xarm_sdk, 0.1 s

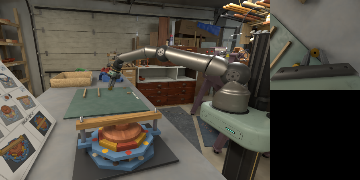R 561 -593 21, 32 -8 -94, -66 -74 -16, 31. Base. Camera 646 517 293, -24 -93 -27, -97 24 1
arm.set_servo_cartesian([560.7, -593.4, 21.0, -170.4, -16.7, -44.5])
arm.set_gripper_position(241)
base.move(0.0, 0.0, 0.0)

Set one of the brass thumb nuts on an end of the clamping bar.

arm.set_servo_cartesian([561.1, -592.9, 25.0, -170.4, -16.7, -44.5])
arm.set_gripper_position(141)
base.move(0.0, 0.1, 0.0)
